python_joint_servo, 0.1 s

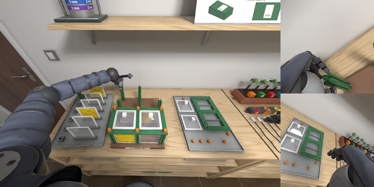R joints 42 99 -31 131 79 -65 41, 421 -370 350, 0 0 -100, 100 0 0, 96, tips 15 -12 123, 21 106 124, 4 106 125, -13 107 122, -28 104 102. L joints 68 51 -76 82 46 -61 57, 660 352 165, 0 -1 -100, -95 -31 0, 22, tips 15 -21 124, 15 -72 125, 6 -43 71, -10 -41 61, -22 -40 56. Torso joints 837. Base. Head 18 44. Camera 128 25 693, 68 22 -70, 31 -95 0
right.servo_j([0.729, 1.726, -0.541, 2.293, 1.374, -1.128, 0.719])
right.gripper.move(0.096)
right.move_thumb(0.015, -0.012, 0.123)
right.move_index(0.021, 0.106, 0.124)
right.move_middle(0.004, 0.106, 0.125)
right.move_ring(-0.013, 0.107, 0.122)
right.move_little(-0.028, 0.104, 0.102)
left.servo_j([1.179, 0.891, -1.332, 1.423, 0.811, -1.057, 1.002])
left.gripper.move(0.022)
left.move_thumb(0.015, -0.021, 0.124)
left.move_index(0.015, -0.072, 0.125)
left.move_middle(0.006, -0.043, 0.071)
left.move_ring(-0.010, -0.041, 0.061)
left.move_little(-0.022, -0.040, 0.056)
torso.move(0.837)
base.move(0.000, 0.000, 0.000)
head.move(0.316, 0.769)

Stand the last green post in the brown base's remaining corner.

left.servo_j([1.186, 0.894, -1.328, 1.428, 0.816, -1.067, 0.998])
left.gripper.move(0.021)
left.move_middle(0.006, -0.044, 0.074)
left.move_ring(-0.010, -0.041, 0.064)
left.move_little(-0.021, -0.039, 0.057)
base.move(0.000, 0.000, -0.001)
head.move(0.314, 0.769)
